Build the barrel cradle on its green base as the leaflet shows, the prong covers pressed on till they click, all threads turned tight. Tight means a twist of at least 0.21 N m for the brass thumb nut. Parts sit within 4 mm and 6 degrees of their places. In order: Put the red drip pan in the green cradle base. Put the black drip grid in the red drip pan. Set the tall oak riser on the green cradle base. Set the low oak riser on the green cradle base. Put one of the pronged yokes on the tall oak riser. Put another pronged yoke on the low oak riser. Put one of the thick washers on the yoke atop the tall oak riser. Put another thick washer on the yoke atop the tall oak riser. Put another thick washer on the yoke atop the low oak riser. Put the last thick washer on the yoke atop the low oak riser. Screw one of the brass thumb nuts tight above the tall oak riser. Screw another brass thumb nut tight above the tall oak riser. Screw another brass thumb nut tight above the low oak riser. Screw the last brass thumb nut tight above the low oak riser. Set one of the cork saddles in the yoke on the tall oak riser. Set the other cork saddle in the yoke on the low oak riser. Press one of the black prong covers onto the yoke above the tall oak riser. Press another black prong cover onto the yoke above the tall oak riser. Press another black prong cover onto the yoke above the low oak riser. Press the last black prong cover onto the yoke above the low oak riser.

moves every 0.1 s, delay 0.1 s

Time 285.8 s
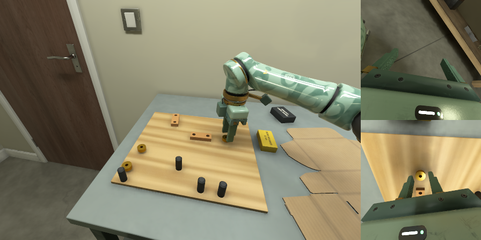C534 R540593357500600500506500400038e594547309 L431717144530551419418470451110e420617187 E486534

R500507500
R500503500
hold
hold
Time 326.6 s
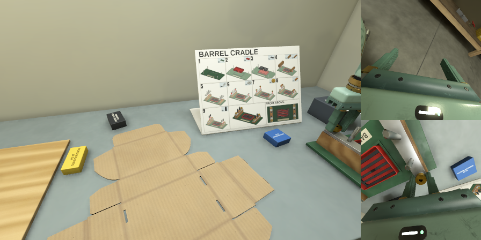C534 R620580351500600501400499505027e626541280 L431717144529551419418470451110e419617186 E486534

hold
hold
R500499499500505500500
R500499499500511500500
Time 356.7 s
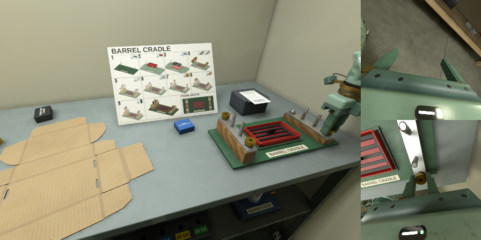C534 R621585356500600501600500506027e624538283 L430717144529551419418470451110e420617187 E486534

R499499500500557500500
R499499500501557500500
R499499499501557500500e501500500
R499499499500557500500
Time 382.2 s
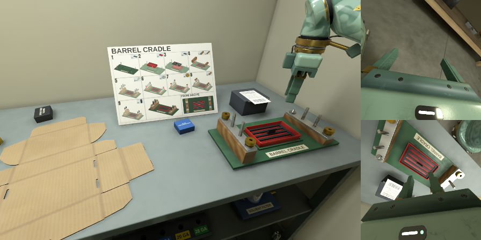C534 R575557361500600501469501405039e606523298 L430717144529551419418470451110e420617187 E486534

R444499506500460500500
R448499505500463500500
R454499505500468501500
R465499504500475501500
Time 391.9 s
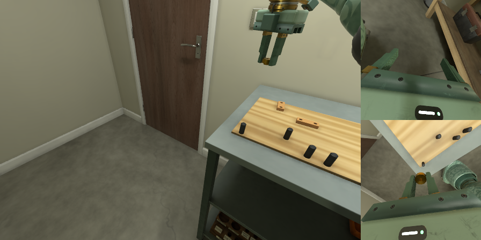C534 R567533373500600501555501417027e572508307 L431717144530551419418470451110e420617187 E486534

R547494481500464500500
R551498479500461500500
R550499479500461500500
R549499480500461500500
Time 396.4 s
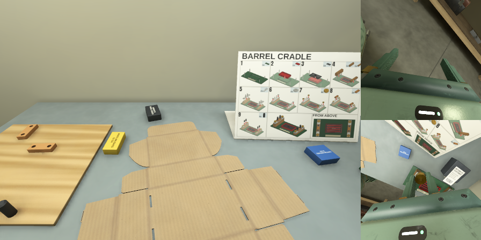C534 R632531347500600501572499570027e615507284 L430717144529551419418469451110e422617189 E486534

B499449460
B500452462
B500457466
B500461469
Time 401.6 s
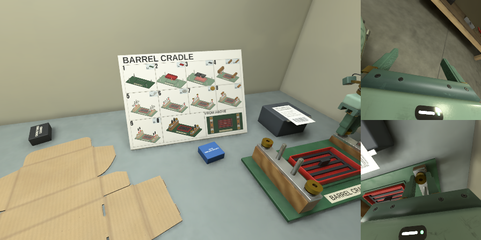C534 R633585354500600501600500498027e625537282 L431717144530551419418470451110e419617187 E486534

R500501500500556500500
R500501500501555500500e502498499
R500501500501556500500
R500501500500555500500
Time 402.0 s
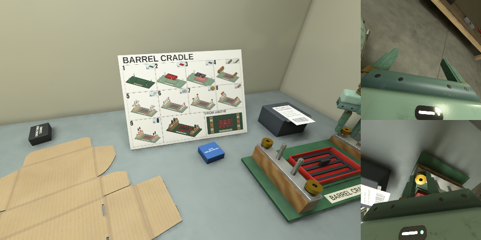C534 R632585354500600501568501427027e625537282 L431717144530551419418470451110e419617187 E486534

R500500499500555501500
R500500500500555501500
R500500500500555500500
R500500500500556500500
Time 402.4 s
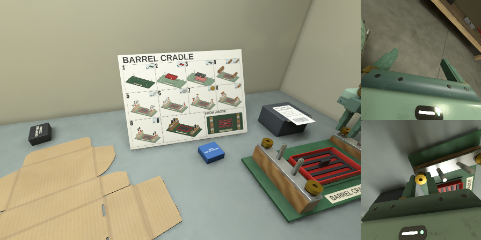C534 R632585354499600501495501400027e625538282 L431717144529551419418470451110e419617187 E486534

R500500499500555500500
R500500499500555500500
R500500499500555500500
R500500499500555500500
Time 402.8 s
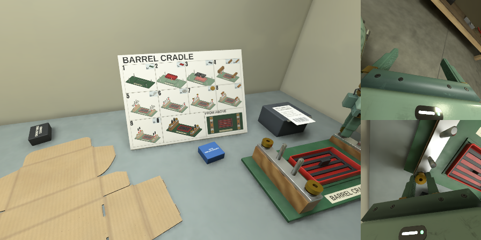C534 R632585354500600501424500435027e625539282 L430717144529551419418470451110e419617186 E486534

R500500499501555500500
R500500499501555500500
R500499499500555500500
R500499499500551501500
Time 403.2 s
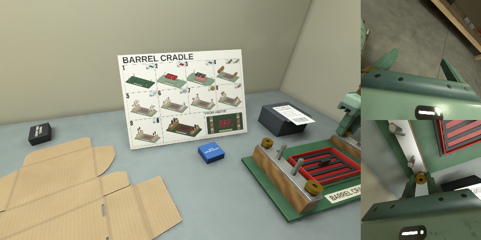C534 R632585354500600502400500509027e625541282 L430717144529551419418470451110e419617186 E486534

R499499499500533501500e500498500
hold
hold
hold
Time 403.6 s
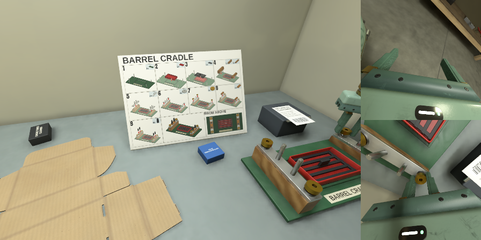C534 R632585354500600501412499547027e625541282 L430717144530551419418469451110e420617187 E486534

R499499499500478500510
R499499499500456500500
R500499499500446500500
R500500500500446500500
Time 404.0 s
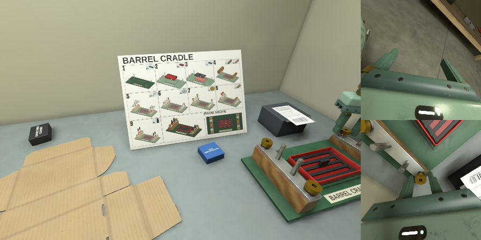C534 R632585354500600501400500508037e625540282 L431717144530551419418470451110e420617187 E486534

R500500500500446500500
R500500500500447500500
R500499499500446500500
R500499500500446500500
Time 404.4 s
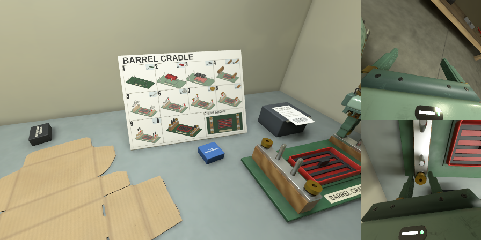C534 R632585354499600501423500436037e625540282 L430717144529551419418470451110e420617187 E486534

R500499500500447499500
R500500500500447499500
R500500499500447500500e501494500
R500499499500446500500
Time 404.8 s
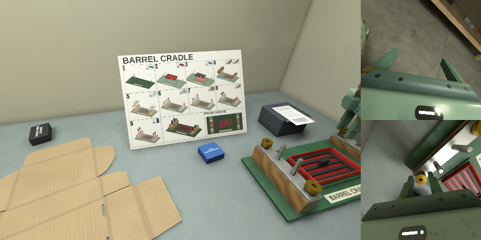C534 R632586354500600501491501400037e625539282 L430717144529551419418470451110e420617187 E486534

R500498500500446500500
R500500500500447500500
R500500500500447500500
R500500499500446500500
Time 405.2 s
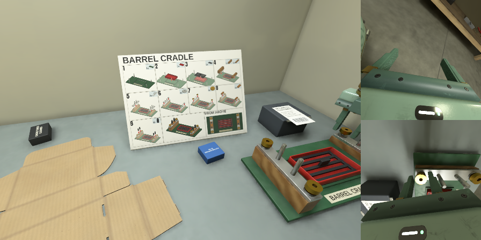C534 R632585354499600501564501423037e625537282 L430717144529551419418470451110e419617187 E486534

R500499499500446500500
R500499499500446500500
R500499500500447500500
R500500500500446500500
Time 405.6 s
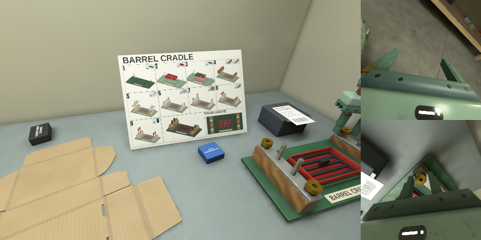C534 R632585354500600501600500491037e625537282 L430717144529551419418470451110e419617187 E486534

R500500500500447500500
R500500499500447500500
R500499499500447500500
R500499500500446500500
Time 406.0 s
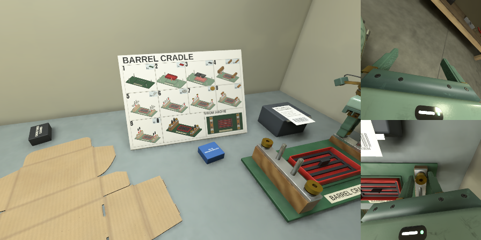C534 R632585354500600501578500563037e625537282 L430717144529551419418470451110e420617187 E486534

R500499500500446500500
R500500500500446500500e501496499
R501500499500446500500
R500499499500447500500
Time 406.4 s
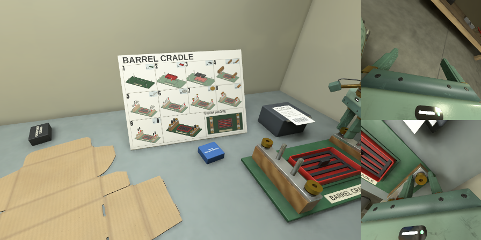C534 R632585354500600501510499600037e625536281 L430717144530551419418470451110e420617187 E486534

R500499500500447500500
R500499500500450500500
R500500500500468500500
R500500499500488500500
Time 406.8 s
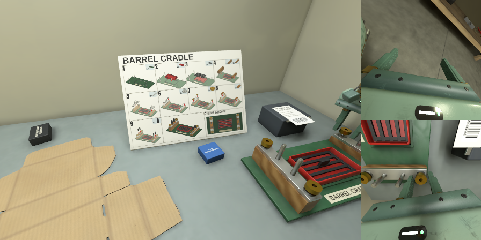C534 R632585354500600502441499581037e625535281 L431717144530551419418470451110e420617187 E486534

hold
hold
R500499500500524500485
R500499500500547500500
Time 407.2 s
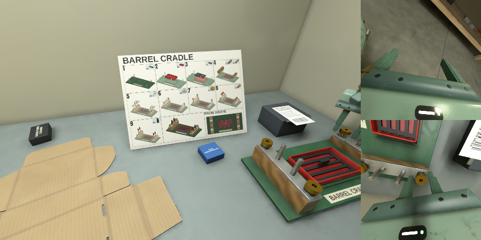C534 R632585354500600502440499580037e625535281 L430717144529551419418470451110e420617187 E486534

R500500500500556501500
R500500499500557501500
R500500499500558500500e501500500
R500500499500558500493
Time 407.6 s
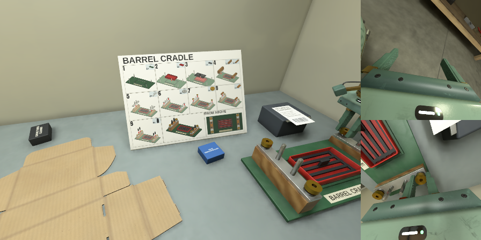C534 R632585354500600501517499599026e625536282 L430717144529551419418470451110e420617187 E486534

R500500499500557500504
R500500499500557500500
R500500499500557500500
R500500499500557500500
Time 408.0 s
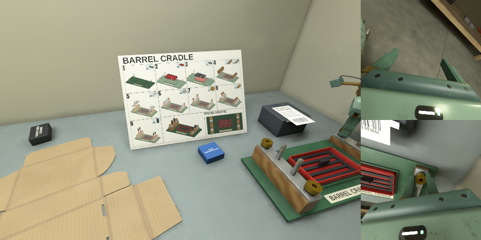C534 R632585354500600501584499553026e625537282 L430717144529551419418470451110e420617187 E486534

R500499499501558500500
R500499499501557500500
R500499499500557500500e501498500
R500499499500558500500
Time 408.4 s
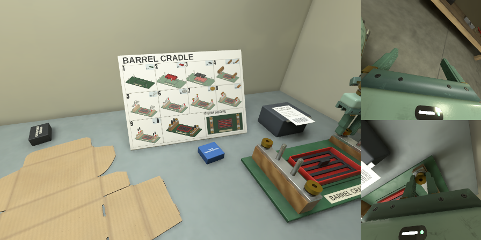C534 R632585354500600501596500473026e625537282 L430717144529551419418470451110e420617187 E486534

R500499499500557500500
R500499499500557500500
R500499499501557500500
R500499499501558500500
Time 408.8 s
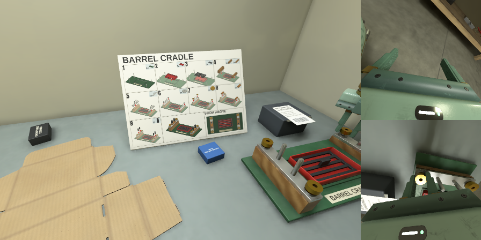C534 R632585354500600501545501411026e625538282 L430717144529551419418470451110e419617187 E486534

R500499499500558501500
R500499499500557501500
R499499500500557500500
R500499500500557500500
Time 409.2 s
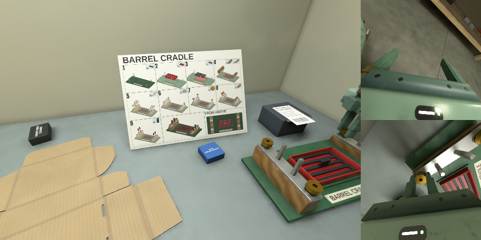C534 R633585354500600501464501407026e625539282 L430717144529551419418470451110e419617187 E486534

R500499499501558500500
R500499499501557500500
R500499499500557500500e500499500
R500499500500557500500
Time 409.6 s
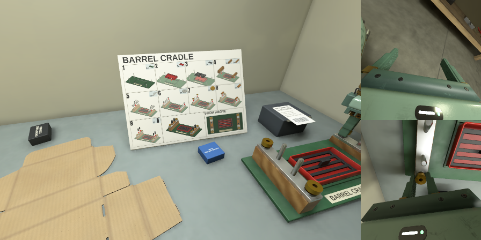C534 R632585354500600501407500464026e625540282 L430717144529551419418470451110e419617187 E486534

R500499500500558500500
R500499500500554500500
R500499500501534500500
hold
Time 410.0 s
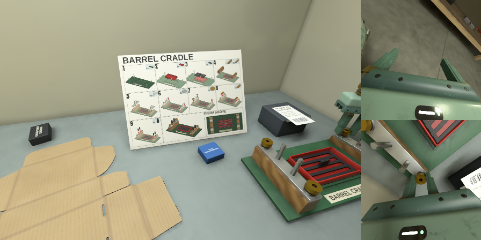C534 R632585354500600501409500541026e625541282 L431717144530551419418470451110e420617187 E486534

R500499499500502500500
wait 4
R500498499
hold
hold
R499498499500477500511
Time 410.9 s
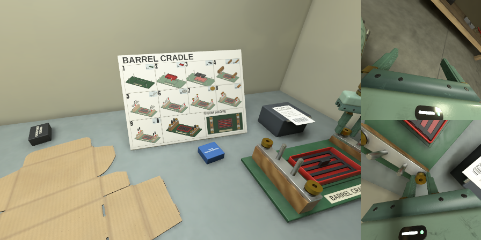C534 R632585354500600501411499545026e625541282 L430717144529551419418470451110e420617187 E486534

R499498499500454500500
R500498499500443500500
R501500499500443500500
R500500500500443500500
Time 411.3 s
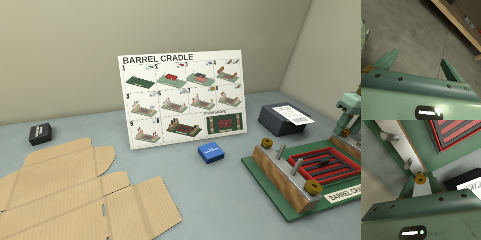C534 R632585354500600501402500483037e626540282 L430717144529551419418470451110e420617187 E486534

R500499500500443500500
R500499500500442499500e500495500
R500500499500442499500
R500500499500443500500
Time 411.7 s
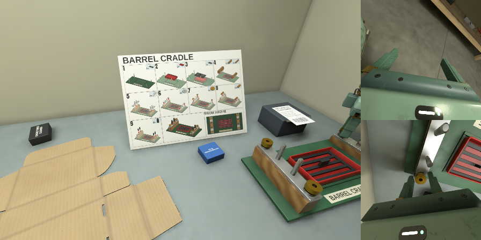C534 R632585354500600501447501415037e625539282 L430717144530551419418470451110e420617187 E486534

R500500499499444500500
R500499500500443500500
R500499500500442500500
R500500499500442500500
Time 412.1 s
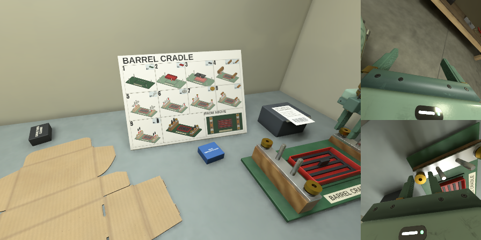C534 R632585354499600501527501404037e625539282 L431717144530551419418470451110e420617187 E486534

R500499500500443500500
R500499500500443500500
R500499500500443500500
R500500499501443500500e502496498
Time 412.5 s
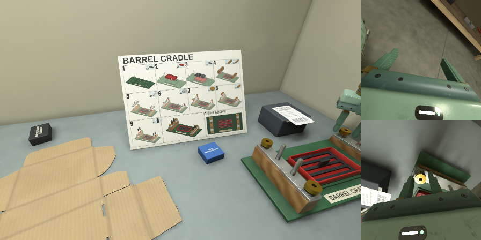C534 R632585354500600500589501455037e625538282 L430717144529551419418470451110e420617187 E486534

R500500499501443500500 Le498500498
R500499499500443500500
R500499500500443499500
R500499500500443500500
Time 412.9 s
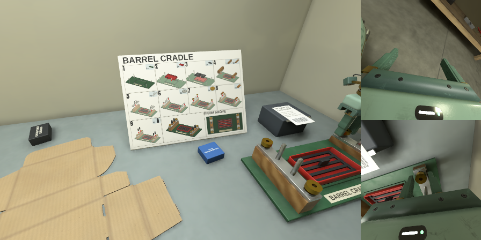C534 R632585354500600501593500536037e625537281 L430717144529551419418470451110e419617187 E486534

R500500499500443500500
R500500500500443500500
R500500500500443500500e500495500
R500499500500443500500 Le500500500
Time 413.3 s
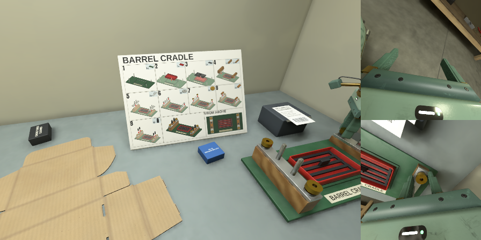C534 R632585354500600501536499593037e625536281 L430717144529551419418470451110e420617187 E486534

R500499500500442500500
R500500499500443499500
R500499500500447500500
R501499499499466500500
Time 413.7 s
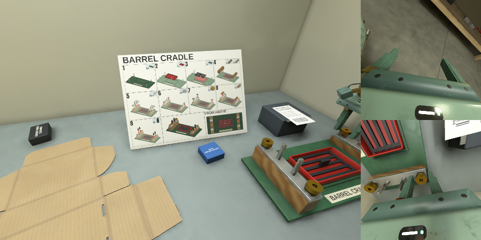C534 R632585354500600502455498589037e625535281 L431717144529551419418470451110e419617187 E486534

R500499500500487500500
hold
hold
R500500499500524500485
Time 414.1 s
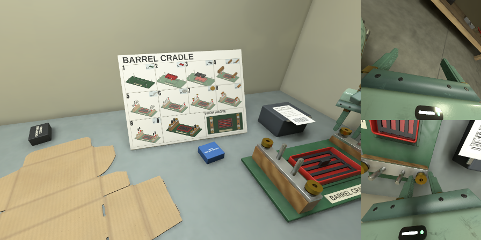C534 R632585354500600502438498578037e625535281 L430717144529551419418470451110e419617187 E486534

R500500499500547500500
R500500499500556500500e500500501
R501500499500557501500
R501500499500557501493
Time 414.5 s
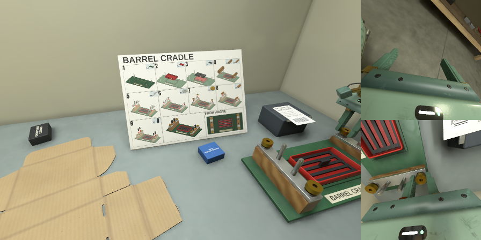C534 R632585354500600502496498600027e625536281 L431717144530551419418470451110e420617187 E486534

R501500499500558500500
R501500499500558500500
R500500499500558501500
R500501498500557500500
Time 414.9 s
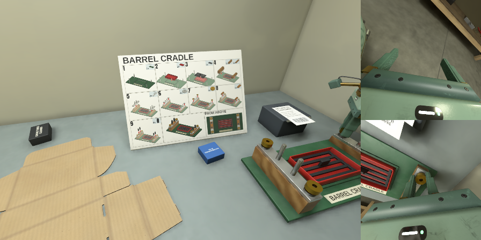C534 R632585354500600502572499569026e625537281 L431717144530551419418470451110e420617187 E486534

R500501498500557501500
R500501498500557501500e501500500
R500501498500557501500
R500501498499557501500
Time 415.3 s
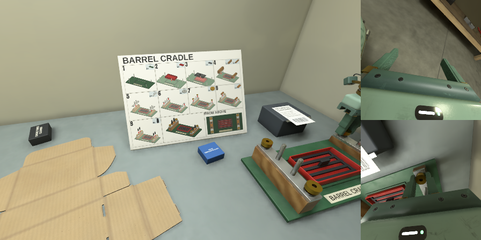C534 R632585355500600502600500493026e625537281 L430717144530551419418470451110e420617187 E486534

R499501498499558501500
R499501498500558501500
R499501498500557501500
R499501499500557501500
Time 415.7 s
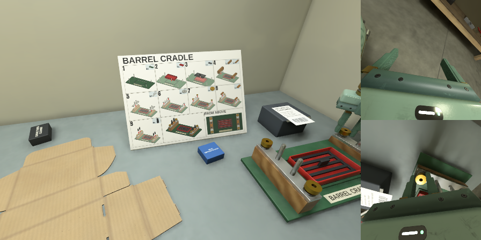C534 R633585354500600502562502421026e625539282 L430717144529551419418470451110e420617187 E486534

R499501499500557501500
R499501499500557501500
R498501499500557501500e501500499
R498501500500557501500
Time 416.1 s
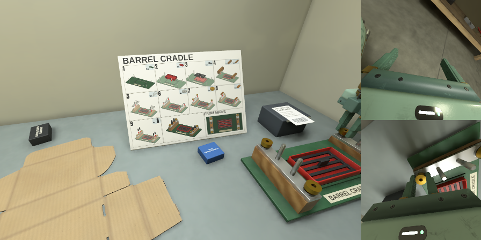C534 R633585354500600501483502401026e625539282 L430717144529551419418470451110e420617187 E486534

R498501500500557501500
R499501500501557501500
R499501500501558501500
R499501501500557501500
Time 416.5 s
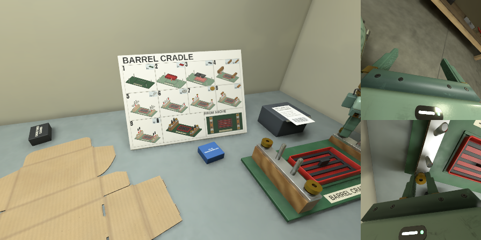C534 R633585354500600502415501447026e626540282 L430717144529551419418470451110e420617187 E486534

R499501501500557501500
R499501501501557501500
R499501501501553500500
R500501501501534500500
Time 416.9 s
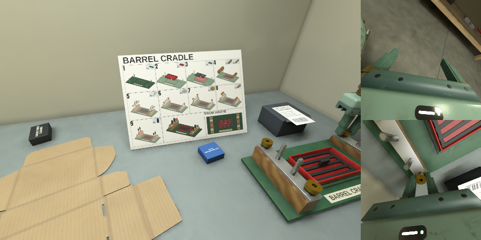C534 R632585354500600501404500526026e625541282 L431717144529551419418470451110e420617187 E486534

R500501501500513500500
hold
hold
R500500500500500500500
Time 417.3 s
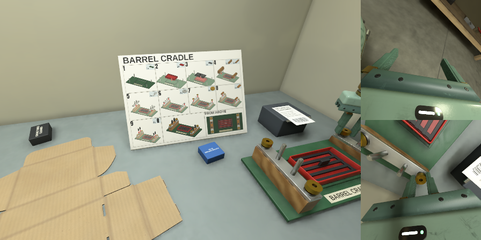C534 R632585354500600501411500546026e625541282 L431717144530551419418470451110e420617187 E486534

hold
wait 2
R500501501500476500511
R500501501500452500500
R500501501500443500500
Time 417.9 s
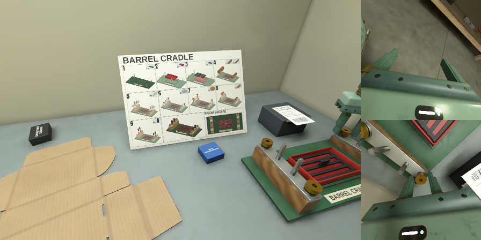C534 R632586354500600501401500515037e625541282 L430717144529551419418470451110e420617187 E486534

R500499500500443500500
R500499500500442500500
R499500500500443500500
R500500500500443499500
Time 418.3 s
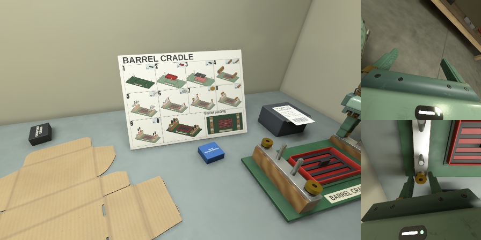C534 R632586354499600501423500437037e625541282 L430717144529551419418470451110e420617187 E486534

R500499499500443499500
R500499499500443500500
R500500500500442500500
R500500500500442500500
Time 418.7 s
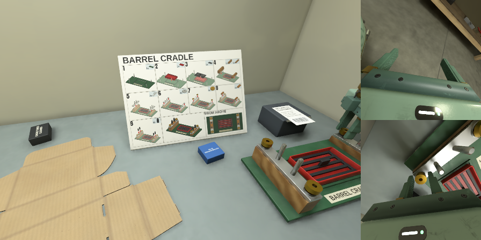C534 R632586354499600501495501400037e625540282 L430717144529551419418470451110e420617187 E486534

R500499500500443499500
R500499500500443499500e500495499
R500499500500443500500
R500499499500443500500
